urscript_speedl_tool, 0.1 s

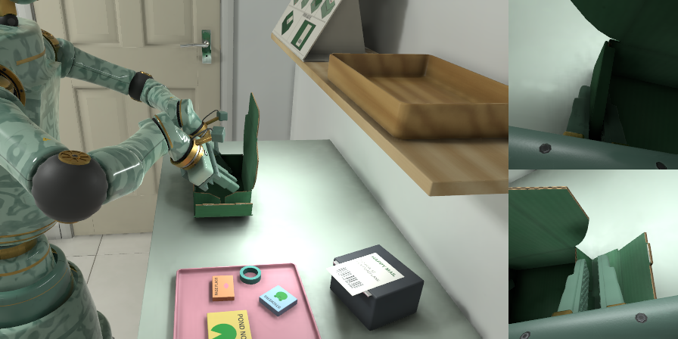R -36 450 855, 66 67 35, 26 23 -94, 13. L -59 540 1115, 60 80 8, 11 1 -99, 9. Base. Camera 1366, 1 43 90, 100 -3 0

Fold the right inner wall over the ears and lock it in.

speedl(in_tool([0.034, 0.156, -0.087, 0.53, -0.42, 0.24]), a=5) # right
rq_move(226) # right
speedl(in_tool([0.000, 0.000, 0.000, 0.00, 0.00, 0.00]), a=5) # left
rq_move(255) # left
set_base([0.000, 0.000, 0.00])
